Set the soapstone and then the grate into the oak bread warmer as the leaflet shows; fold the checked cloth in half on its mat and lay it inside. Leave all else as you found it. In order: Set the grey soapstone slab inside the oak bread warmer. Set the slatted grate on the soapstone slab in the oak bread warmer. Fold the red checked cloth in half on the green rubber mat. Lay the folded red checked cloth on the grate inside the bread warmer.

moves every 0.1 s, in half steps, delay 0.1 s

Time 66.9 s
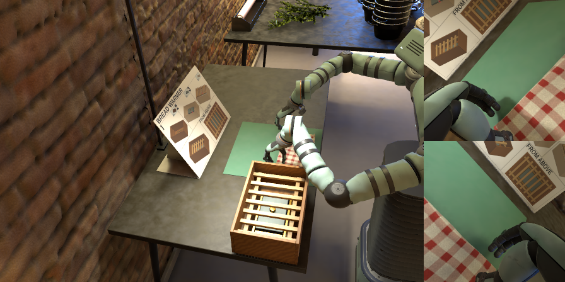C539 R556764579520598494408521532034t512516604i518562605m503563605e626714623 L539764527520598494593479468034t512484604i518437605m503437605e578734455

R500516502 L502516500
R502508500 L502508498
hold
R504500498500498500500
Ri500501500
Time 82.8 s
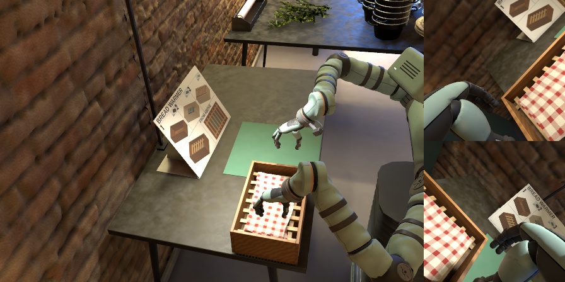C539 R543719500500600500404500529049t513508604i518570606m503570605e598680561 L522718428500600500596500471049t512492605i518429605m503430605e584713373

done
